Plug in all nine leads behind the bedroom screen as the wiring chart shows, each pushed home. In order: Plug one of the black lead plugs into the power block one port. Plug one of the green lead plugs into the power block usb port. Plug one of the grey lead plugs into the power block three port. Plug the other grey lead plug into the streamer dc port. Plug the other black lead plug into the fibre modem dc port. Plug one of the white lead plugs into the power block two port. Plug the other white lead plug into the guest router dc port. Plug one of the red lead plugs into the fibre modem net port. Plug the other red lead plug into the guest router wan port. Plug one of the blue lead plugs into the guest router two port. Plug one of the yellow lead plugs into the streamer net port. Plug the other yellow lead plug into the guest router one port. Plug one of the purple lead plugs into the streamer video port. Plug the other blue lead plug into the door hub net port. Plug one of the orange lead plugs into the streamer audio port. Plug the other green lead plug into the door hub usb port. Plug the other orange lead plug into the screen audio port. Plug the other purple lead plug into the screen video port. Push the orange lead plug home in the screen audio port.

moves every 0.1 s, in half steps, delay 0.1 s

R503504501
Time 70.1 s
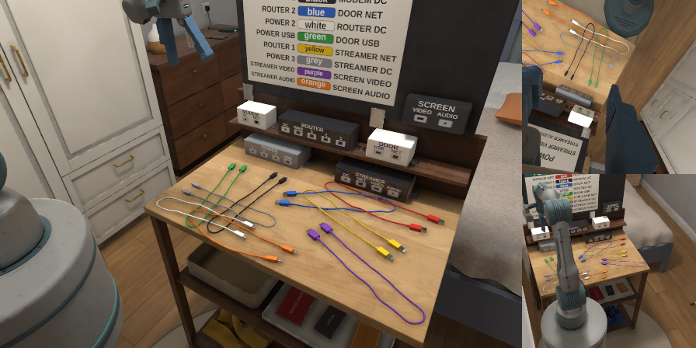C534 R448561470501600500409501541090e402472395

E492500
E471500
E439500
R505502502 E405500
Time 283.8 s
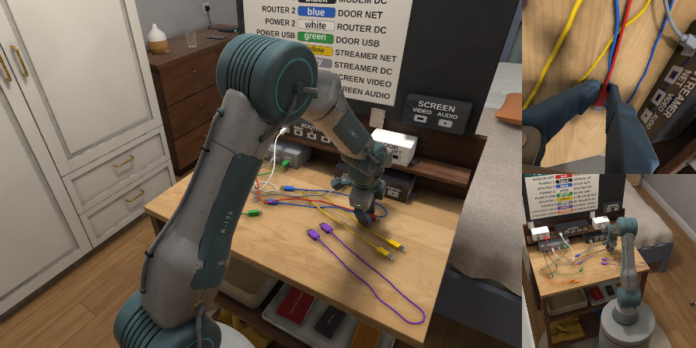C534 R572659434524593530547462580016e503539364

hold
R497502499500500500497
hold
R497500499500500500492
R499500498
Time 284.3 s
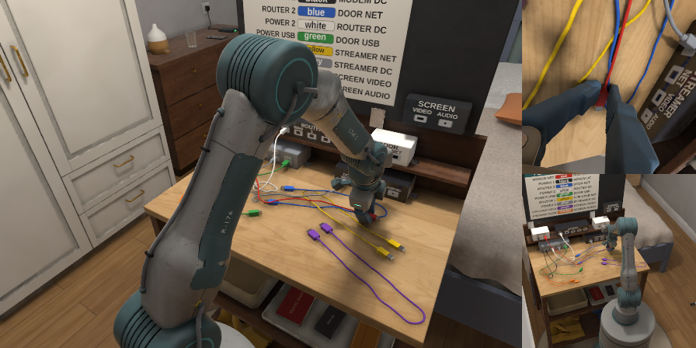C534 R572659434523593530548462580014e504539364

hold
hold
R497498499
R497490499
R497482499
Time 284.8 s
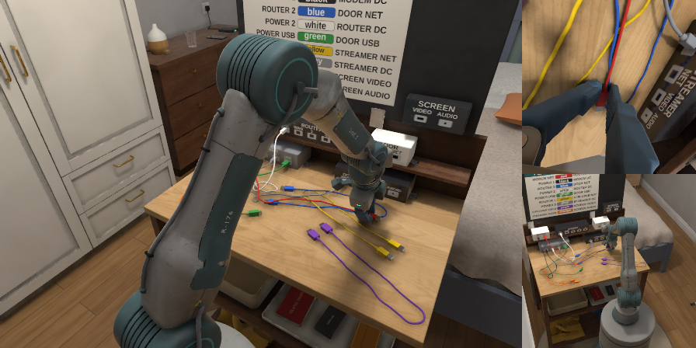C534 R572658434523593530548463580013e504539364

R498474501
R497472499
R499480498
R499492498
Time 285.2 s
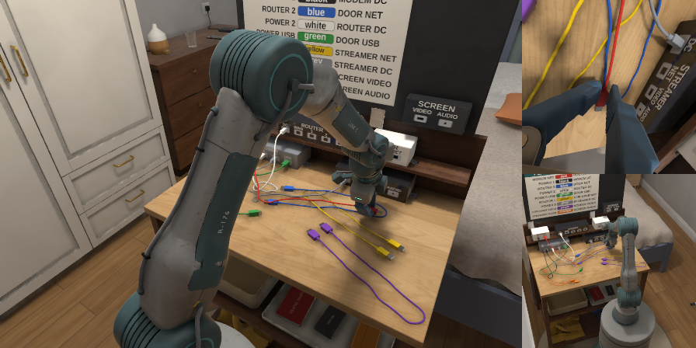C534 R572653434524593530548462580013e502538363

hold
hold
R479488501501492497500
R458472505501480497500
R435452509503468498500
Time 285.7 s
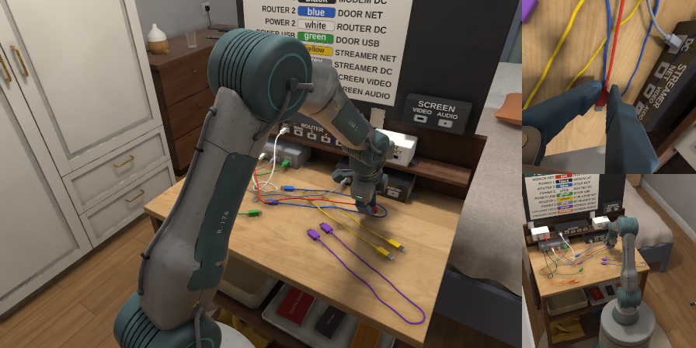C534 R571652434523592530546462580013e500537362

R421442509504460500500
R410434511504454500500
R404434513503450501500
R403436516502448501500
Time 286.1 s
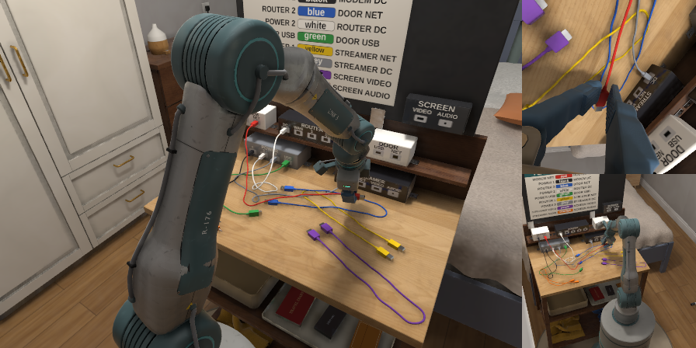C534 R556640436516591537523460589013e490530355

R402438519504448501500
R400444526504446502500
R398454533502442502500
R400468544502438502500
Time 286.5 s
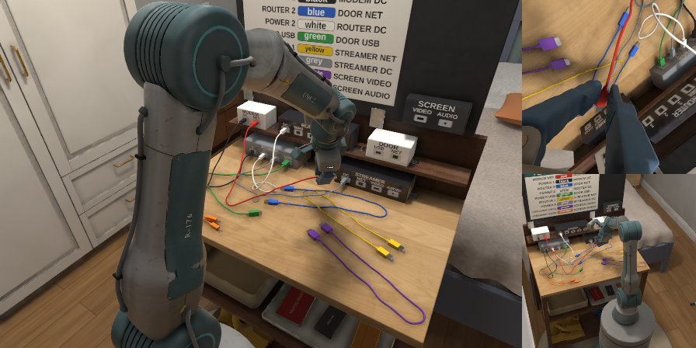C534 R536628440502591542489458590013e481526348

R401478550502436502500
R402482551501438503500
R401484550501438503500
R404484553501438503500
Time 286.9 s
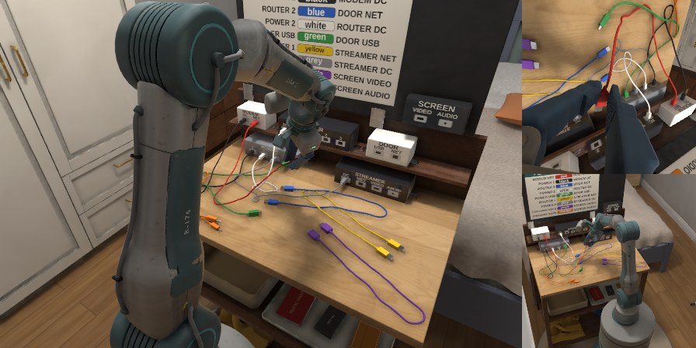C534 R516622450484591539452458577013e479527351

R415488559500440503500
R451496574500450503500
R493504589501464502500
R536514593
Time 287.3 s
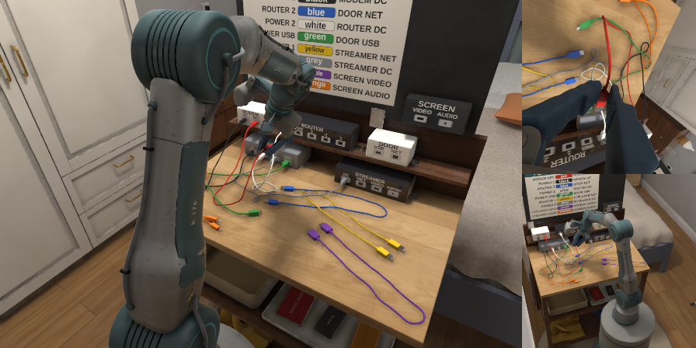C534 R500619462470591529425458552013e480531363

R563518585501498502500
R573520575503506501500
R569522568503506501500
R553530556502506499500
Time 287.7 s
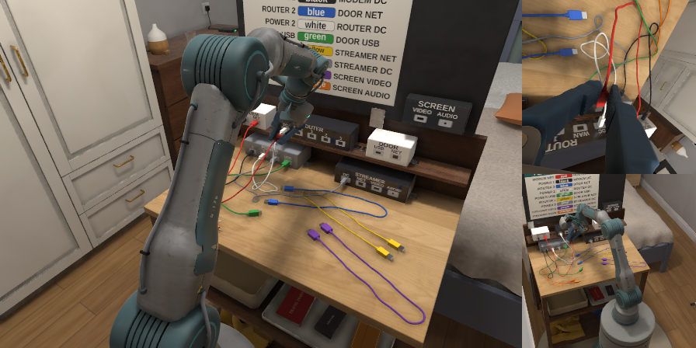C534 R510622480467591527423458547013e490543380

R537534542502504499500
R522526529
R514512517
R506504508
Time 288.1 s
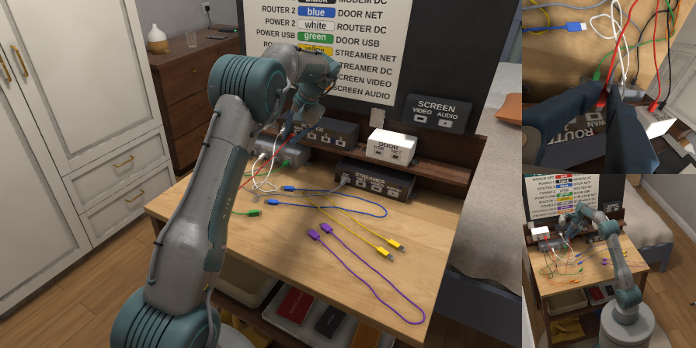C534 R519628490467590528424458549013e496552389

R502504503
R501502502
hold
hold
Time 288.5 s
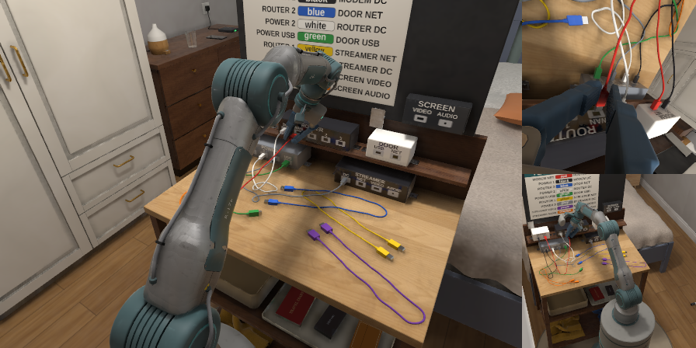C534 R520628491468590528424458549013e497554390

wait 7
R501502497
hold
hold
hold
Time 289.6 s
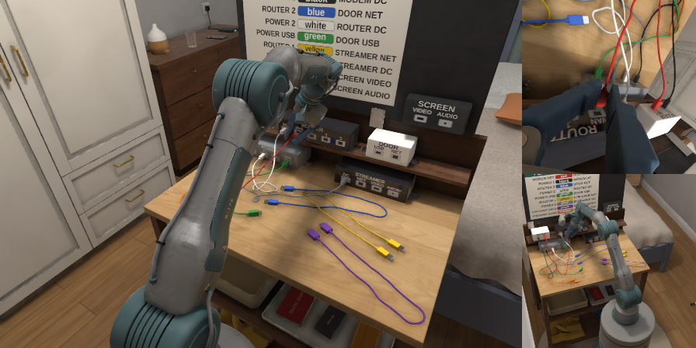C534 R520628491468590528424458549013e497554390

R500500500
R499500503499498503500
R502500506
R504502507
R506502508
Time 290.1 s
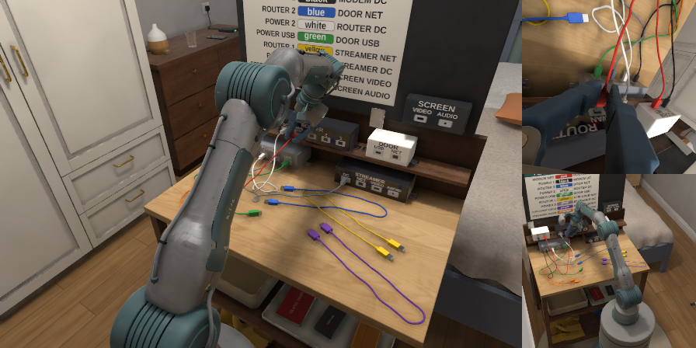C534 R521628493466590528424457548013e498556392

R506500508
R508502512
R508502512
R508502512
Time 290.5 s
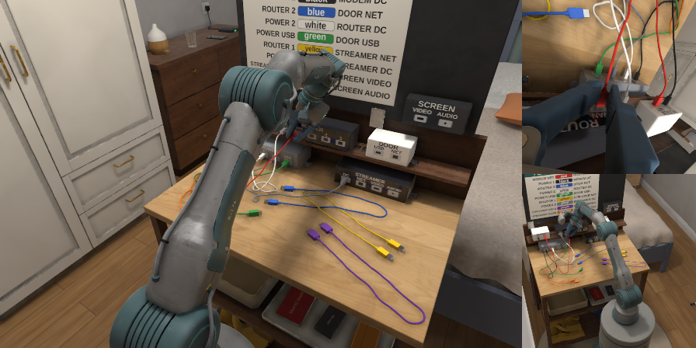C534 R522628494466590527424457548013e499558394

R510502515
hold
hold
R501502502
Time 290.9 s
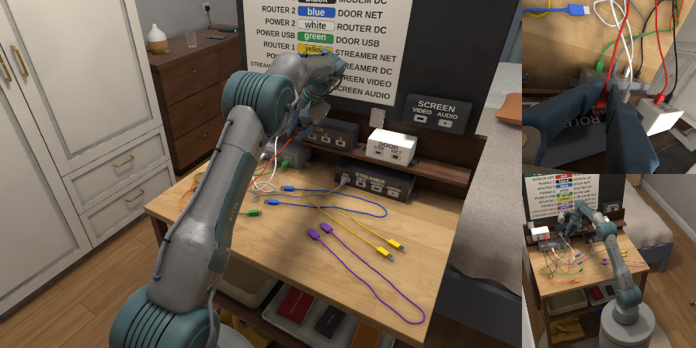C534 R523628495466590527424457549013e500561395

R499502498
R498502497
hold
hold
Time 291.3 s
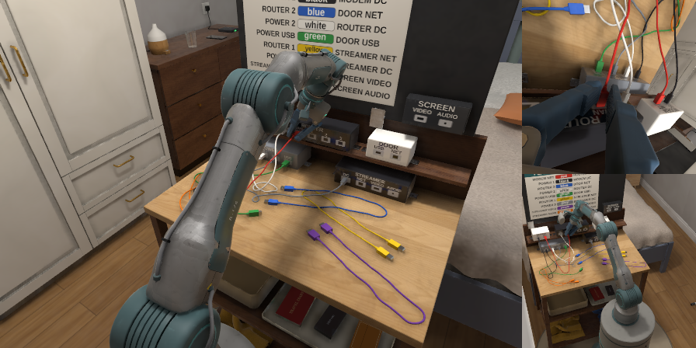C534 R523628495466590528424457548013e500560395

R499502498500500500510
hold
hold
hold
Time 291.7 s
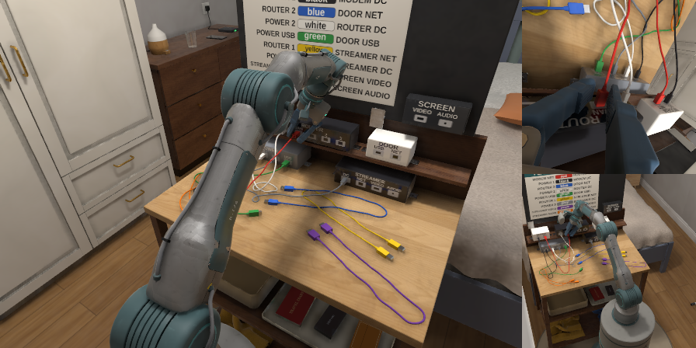C534 R523628495466590528424457548023e500560395

R501498494
R503484486499500496500
R503468472497502492500
R487460448495502489500
R470468426492500488500
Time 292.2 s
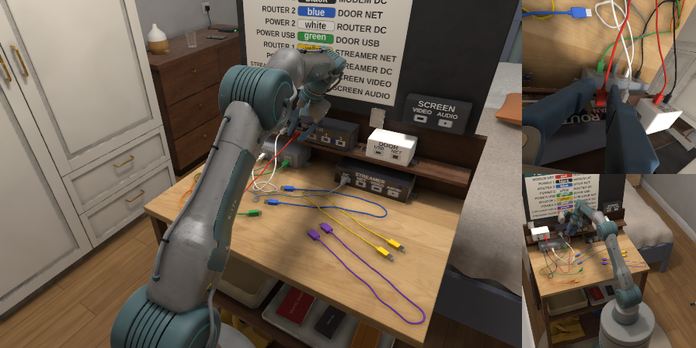C534 R523625493469591527423459549023e498556392

R465478413493500486500
R477488405493502486500
R492496399491502487500
R504502398491500487500
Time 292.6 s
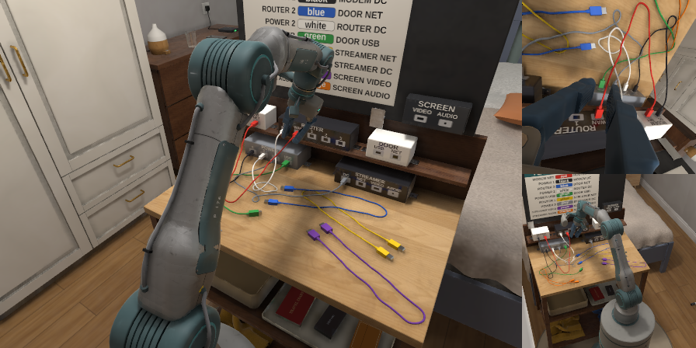C534 R518620477478595523420468551023e490542379

R512504407491500487500
R514504421492500488500
R512506439493500493500
R508504458495500496500
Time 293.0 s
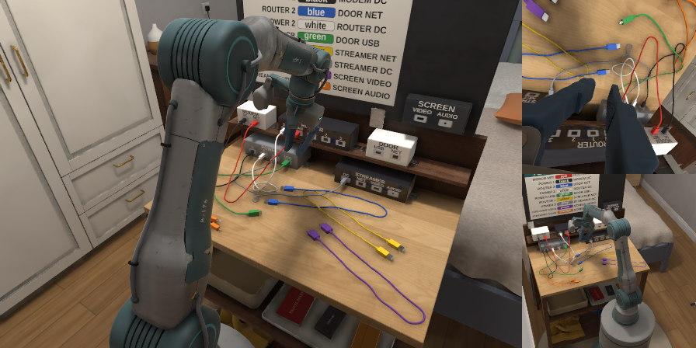C534 R519620458486597519418478553023e484533366

R504502478
R502502492499500498500
hold
hold
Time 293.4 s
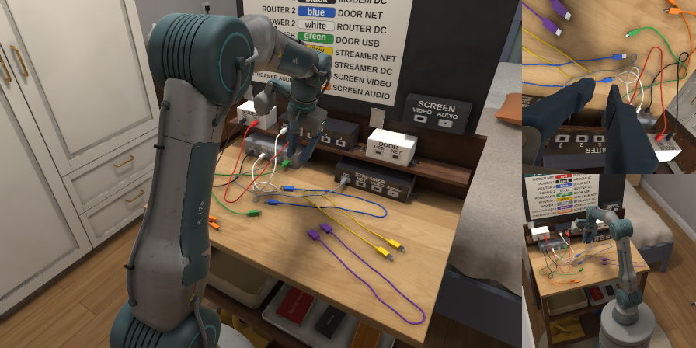C534 R521621452488598517418481553023e484531363

R493508497500486500500
R491518497501468502500
R488526496501452502500
R486532494503444501500
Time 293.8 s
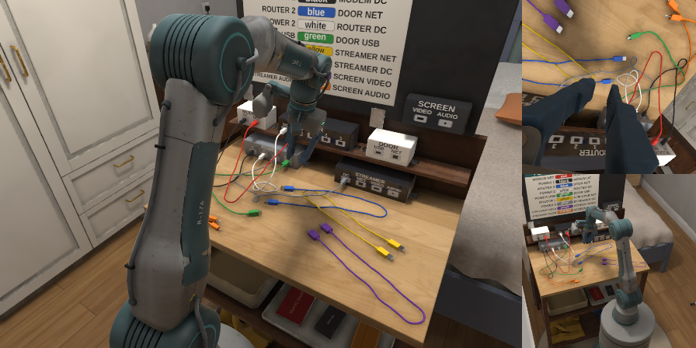C534 R520622452486598515413481544023e484532364

R484534494503438501500
R484534494502438501500
R485534495500438502500
R486534493500438502500
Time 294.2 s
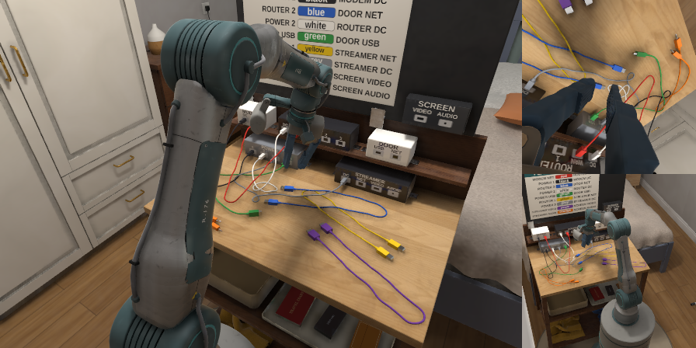C534 R517629452480598509402480504023e486534368

R486534493502438502500
R485534493502438502500
R485534494499438502500
R486534492499438502500
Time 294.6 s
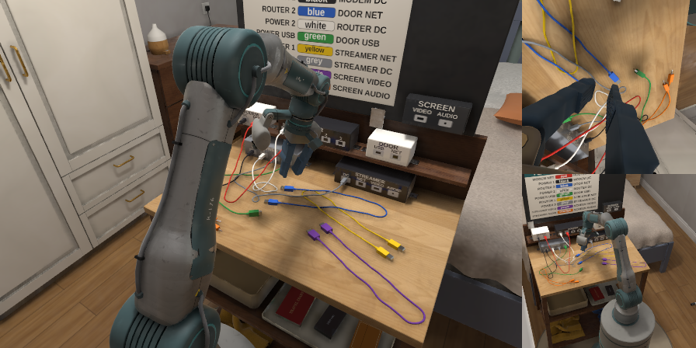C534 R514636451477597500410479461023e488538373

R486534492501438503500
R486532492500438503500
R487534494499438502500
R489534494500438500500
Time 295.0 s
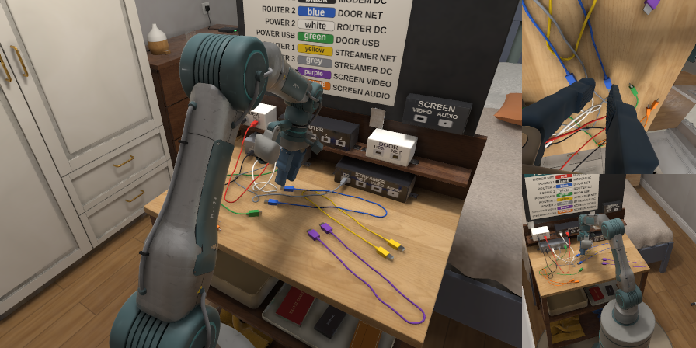C534 R512643449477597489437477426023e488541379

R490532493500444500500
R489526492500450500500
R493520494498464501500
R495512497498480501500
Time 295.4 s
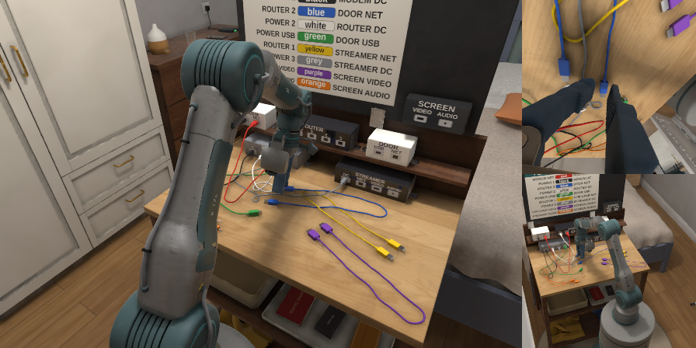C534 R510649449483597481472476407023e487544383

R499506498500490500500
R500504498
R500502498500498500500
R498502498500498500500
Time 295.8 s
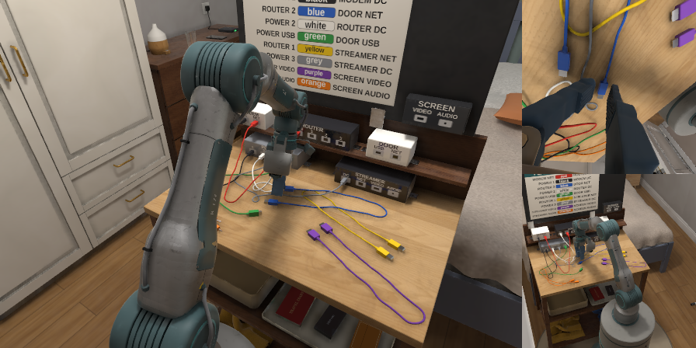C534 R509650448485596478482476405023e487545385

hold
hold
hold
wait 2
R498522492500500498500
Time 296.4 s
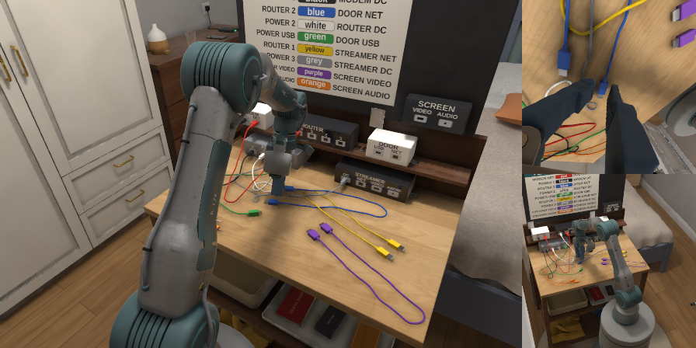C534 R509651448485596478483476405023e486545385

R495540487499500494500
R493546487
R496538491501498496493
R499528494
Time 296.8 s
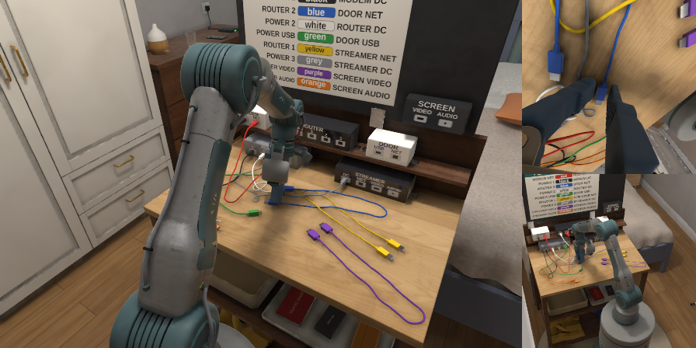C534 R508657447488597477482475405023e486546386

R497516495
R497510495
hold
hold
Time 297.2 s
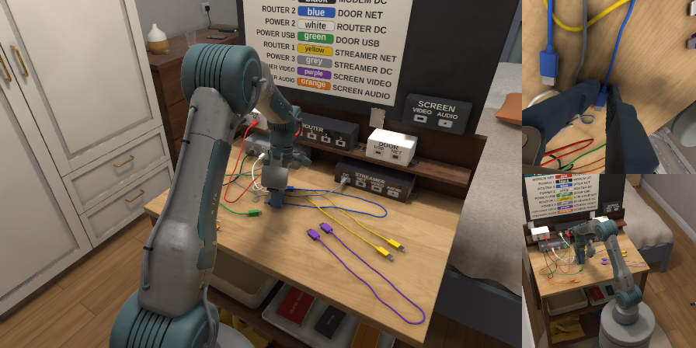C534 R508660446489597478483477404016e486546387

hold
R497508496498500502492
hold
hold
hold
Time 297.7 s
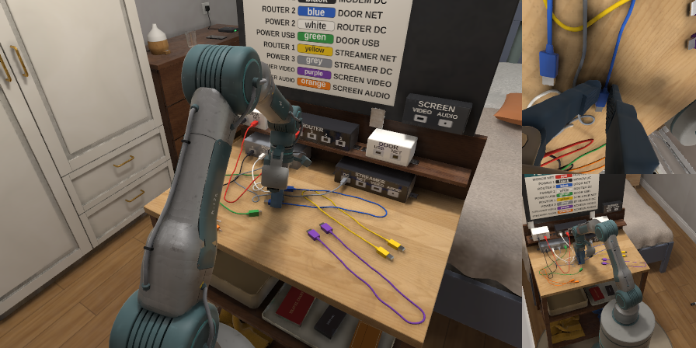C534 R508660446489597477483476404014e486547387

R497506496
R497498496
R497488496
R500476498
R500470498
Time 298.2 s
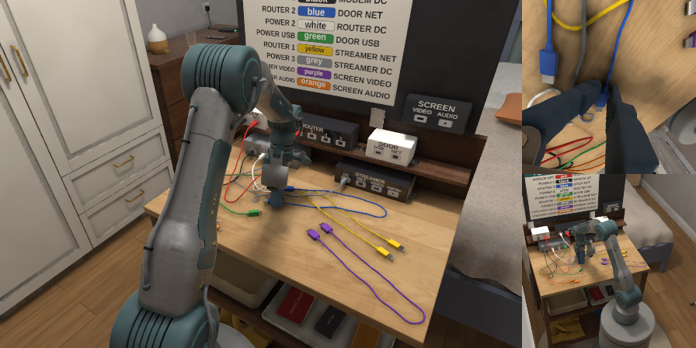C534 R508658446488597477483476405014e486546386

R500478498
hold
hold
hold
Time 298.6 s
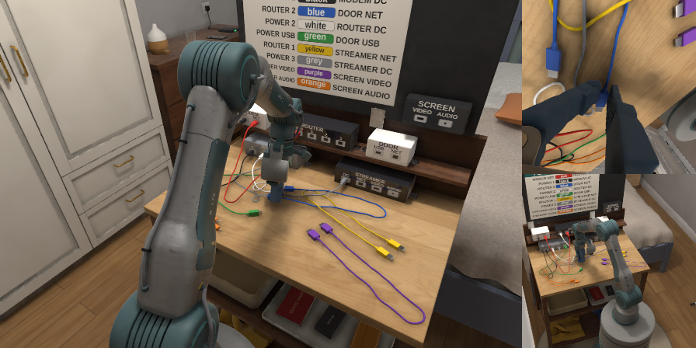C534 R508654446488597477483476405014e485545385

hold
R505492503500516500500
R510480510500532500500
R516468517500546500500
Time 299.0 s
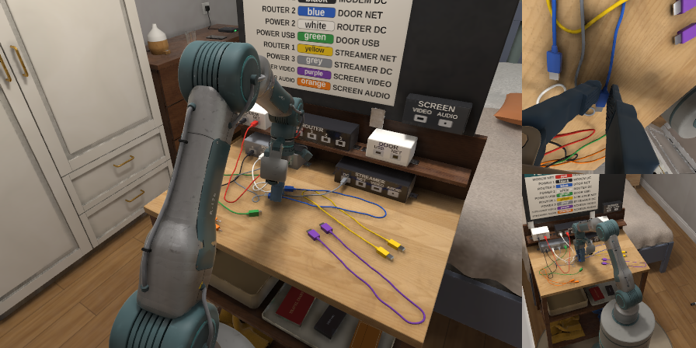C534 R508653447487597478476475406014e486545385

R521464521500556500500
R525464522501560502500
R527466524499562503500
R528468526500562503500
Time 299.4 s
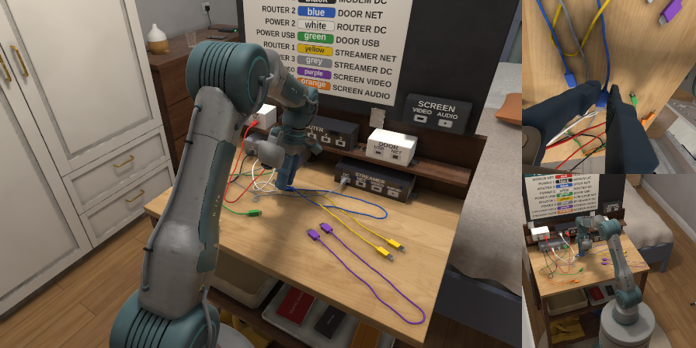C534 R513646451479597485442475423014e489545383

R531468529500562500500
R530470529501562501500
R532470530502562501500
R534472530502562501500
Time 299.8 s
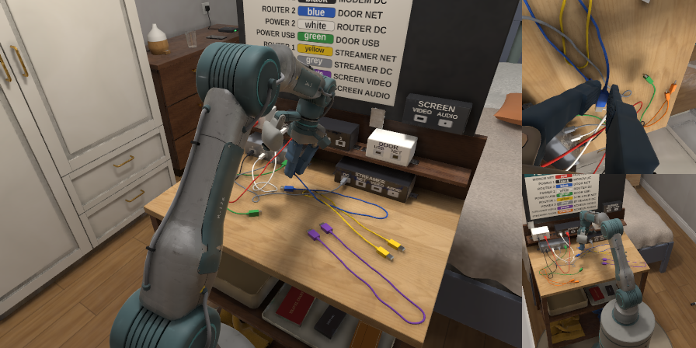C534 R519639457473596496414474456014e493545382

R533470531500562500500
R533470530502562501500
R534472530502562500500
R534472530502562500500
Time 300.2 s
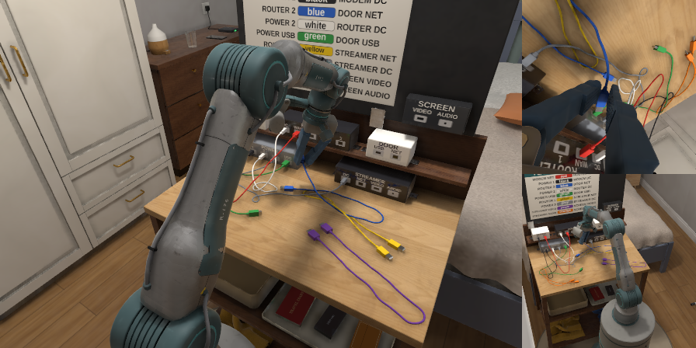C534 R527633464474596508404474498014e496546381

R534472530500562500500
R534472531502562500500
R534478532502558499500
R531496533502542499500
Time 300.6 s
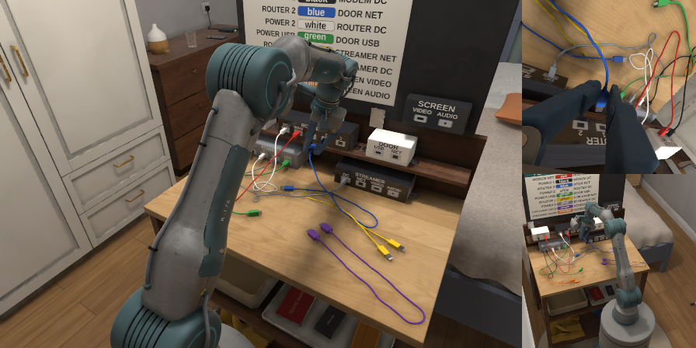C534 R534627470479596519412473539014e497545380

R527518533502524499500
R520524528502510499500
R512512518
R506504508
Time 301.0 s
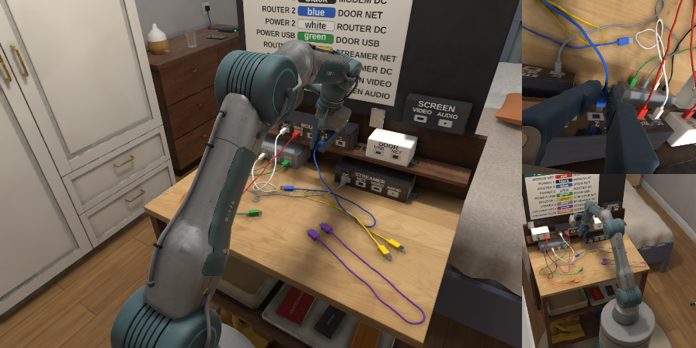C534 R539629477483596523419473553014e500549383

R502502503
R501502502
hold
hold
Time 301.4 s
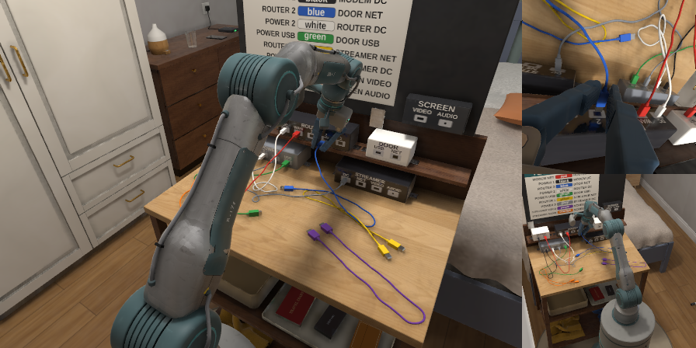C534 R540629478483596523419473553014e500550384

R499502498
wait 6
R498500501
R500498503
R502500506
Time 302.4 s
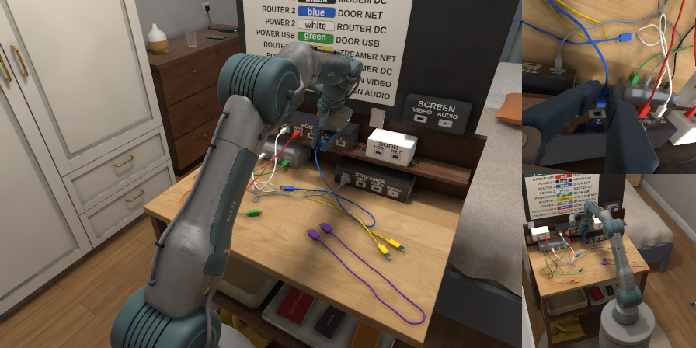C534 R540629478483596523419473553014e501551385

R505500507
R506500508
R506500508
R505502511
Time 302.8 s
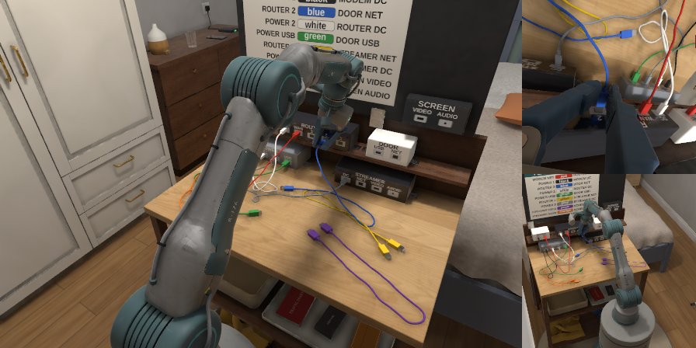C534 R541629480483596523419473553014e501552386

R506502513
R506502513
R509502513
R509502513
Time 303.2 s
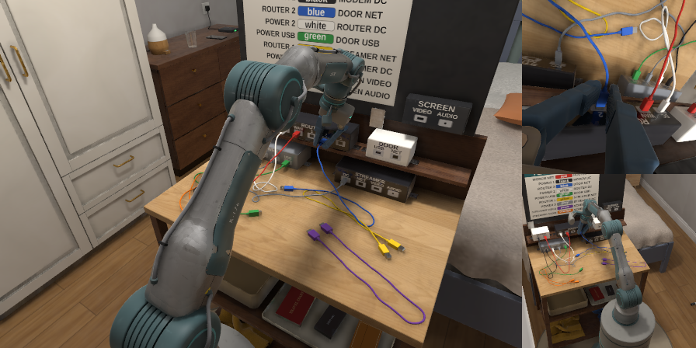C534 R542629481483596522420473553014e503555388

R505502507
R501502502
R499502498
R498502497
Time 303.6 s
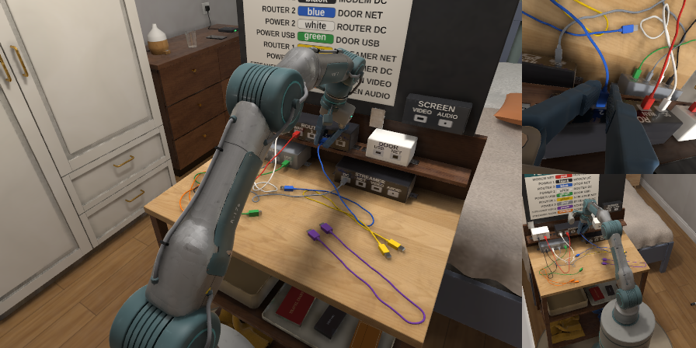C534 R543629482483596523419473553014e503556389

hold
hold
R498502497500502500510
R498502497500502500509
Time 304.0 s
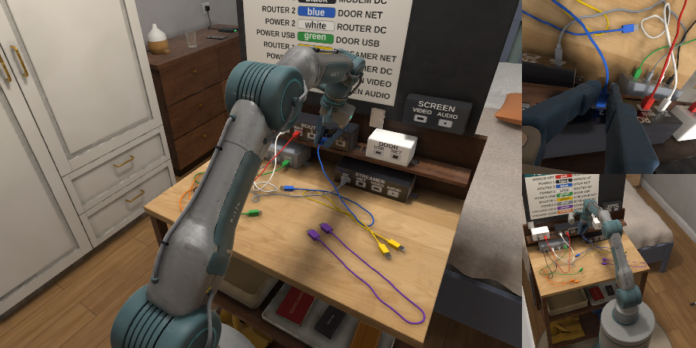C534 R543629482483596523419473552014e503555388

R498502497500500500500
hold
R499498496
R497480485
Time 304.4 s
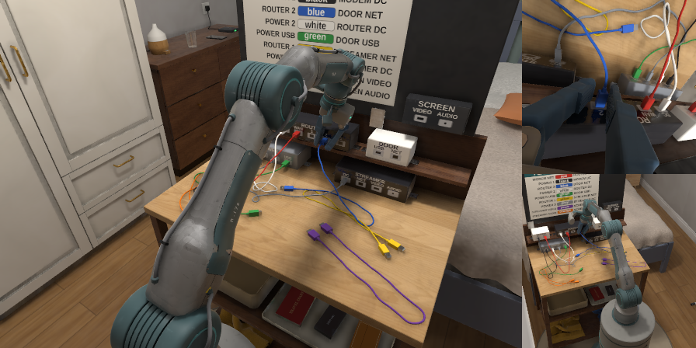C534 R543629482483596523419473553023e503554388

R494460470499500498500
R477454443
R461466420496500498500
R471478403
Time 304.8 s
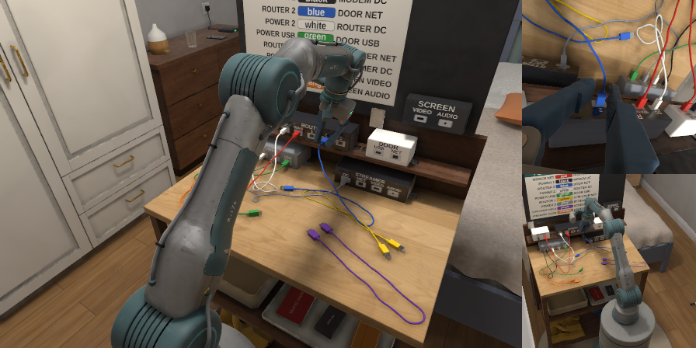C534 R541623476484596523419474553023e500549382

R495488396496500498500
R522498395496500498500
R535500397496500498500
R544502399494498499500
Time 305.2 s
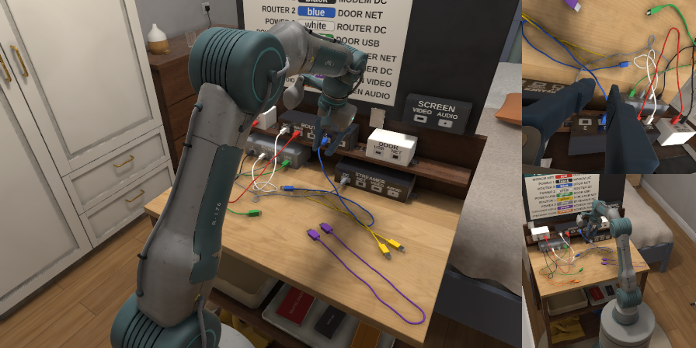C534 R539620456486597521419476553023e494537368

R548504401
R548504401496500498500
R547504402495500496500
R543502407
